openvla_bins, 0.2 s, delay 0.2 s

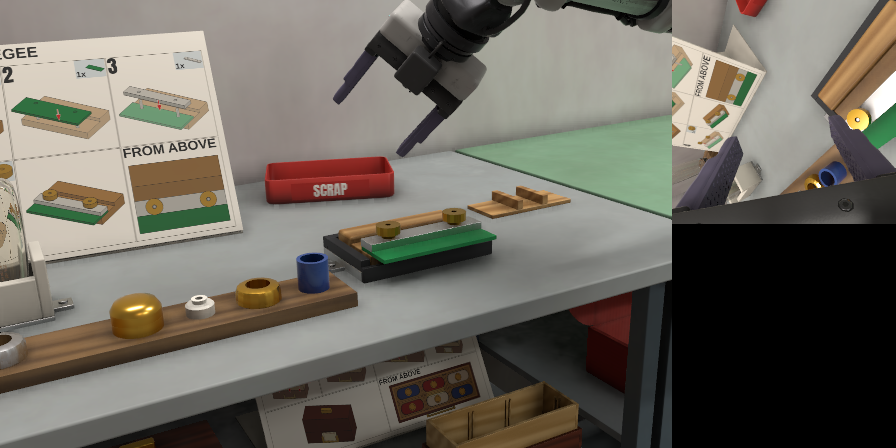R 44 -117 836, -52 56 64, 77 63 7, 80. Base. Camera 1128, -5 -95 -31

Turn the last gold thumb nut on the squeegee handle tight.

done
